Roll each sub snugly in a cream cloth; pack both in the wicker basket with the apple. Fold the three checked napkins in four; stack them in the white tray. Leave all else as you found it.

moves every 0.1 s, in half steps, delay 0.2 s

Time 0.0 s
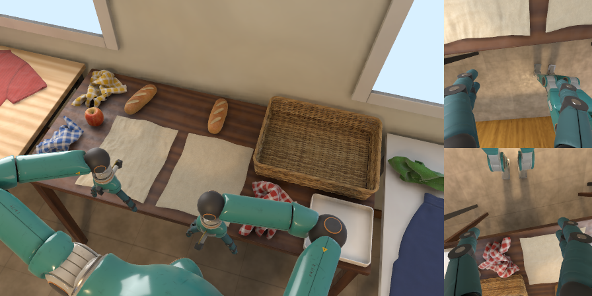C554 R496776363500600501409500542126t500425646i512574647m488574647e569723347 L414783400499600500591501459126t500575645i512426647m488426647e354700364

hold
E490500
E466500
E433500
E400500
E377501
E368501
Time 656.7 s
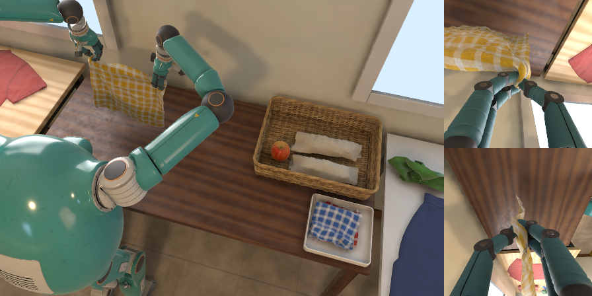C554 R447745499480597510467503406000t500494647i512505648m488504647e499700430 L387730517499596528401496512000t500507646i512495647m488498647e324655466

R508470503498494476500 L502524500498504496500
R506476501498494480500 L502520502498502498500
R502484502498496484500 L502514502
R502490502 L502508500
hold
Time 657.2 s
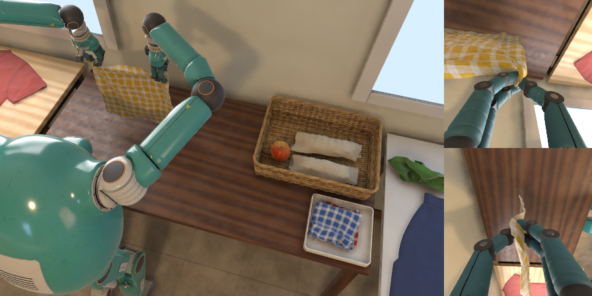C554 R449738500500600508473508404000t500494647i512505648m488504647e492693434 L387736517502596526401498514000t500507646i512495647m488498647e323658468

hold
hold
hold
E491507
E473521
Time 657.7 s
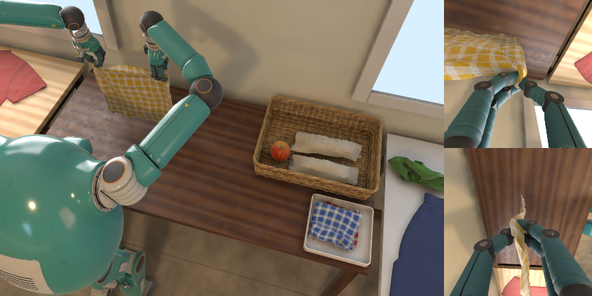C554 R450737500502600508474508404000t500494647i512505648m488504647e491692435 L387737517502596526401498514000t500507646i512495647m488498647e324658468

E459533
E460532
hold
hold
hold
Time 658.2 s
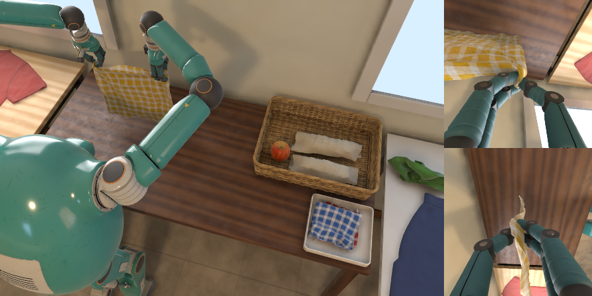C554 R450737500502600508474508404000t500494647i512505648m488504647e491692435 L387737517502596526401498514000t500507646i512495647m488498647e324658468

hold
hold
hold
hold
hold
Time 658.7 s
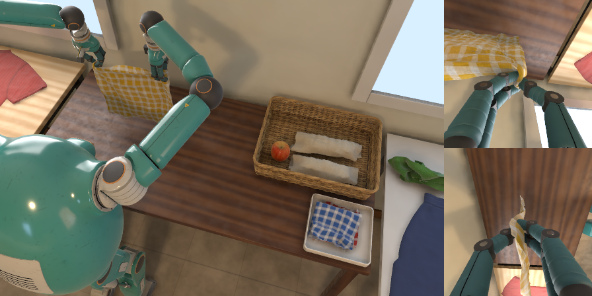C554 R450737500502600508474508404000t500494647i512505648m488504647e491692435 L387737517502596526401498514000t500507646i512495647m488498647e323658468

hold
R502508506 L503510510499502498500
R503516512 L505518519
R507526517 L508530527498504499500
R507530517 L511534530498504499500
R506532515 L510536528498504499500
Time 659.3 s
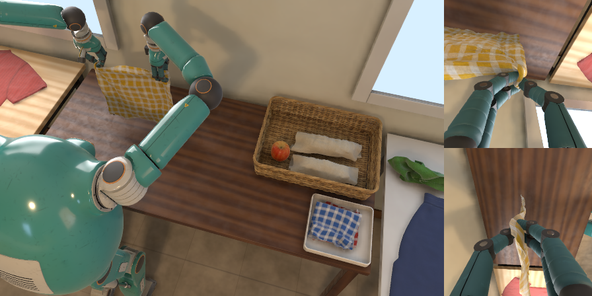C554 R450739501502600508474508404000t500494647i512505648m488504647e491693436 L388740519503597526401499515000t500507646i512495647m488498647e324660470

R505528511 L506532521499506498500
R504526505 L504530513499506498500
R500528500 L502528508498504499500
R499526496498500501500e502504499 L500528500496504499500
R498524492496500501500 L498526494496506501500
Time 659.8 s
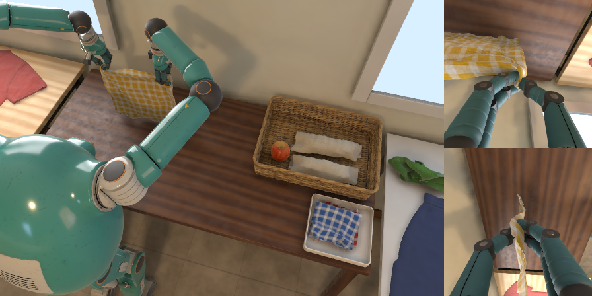C554 R451747504502600508474508404000t500494647i512505648m488504647e491697437 L390749525505597524402501519000t500507646i512495647m488498647e327666475

R496520487496500501500 L497524488496506501500
R495520483496500501500 L496520485497504503500
R495516476496500501500 L494516479495504504500
R494514471494500502500 L492514471494506502500
R490512465494500502500 L488514466494506502500
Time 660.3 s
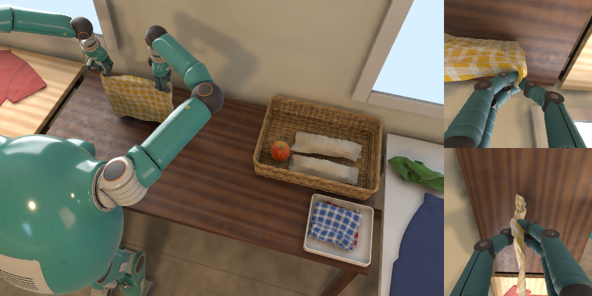C554 R451753502501600505474505404000t500494647i512505648m488504647e492699437 L390755523505598520403501523000t500507646i512495647m488498647e327669477

R489512462496500501500 L488512464495506504500
R489514462496500501500 L489514462495506504500
R491516461496500501500 L489516460494506502500
R491520461 L489520462494506502500
R489522462498500501500 L489522462495506504500
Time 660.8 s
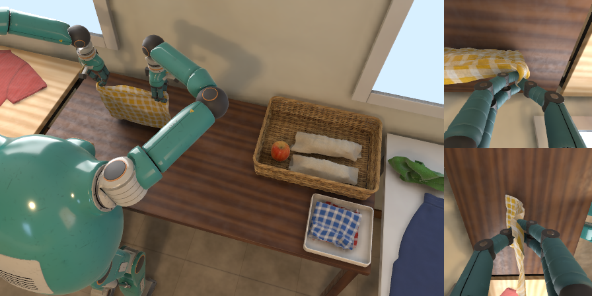C554 R448757493500600501474501404000t500494647i512505648m488504647e495701434 L387758514504599515404499528000t500507646i512494647m488498647e324669476

R489526462 L489526462495504504500
R491528461e513504486 L489528462494504502500
R489532462e513504486 L487532460494506502500
R489532462e513508488 L487534462494506502500
R493530467e512510490 L491530467e506500500
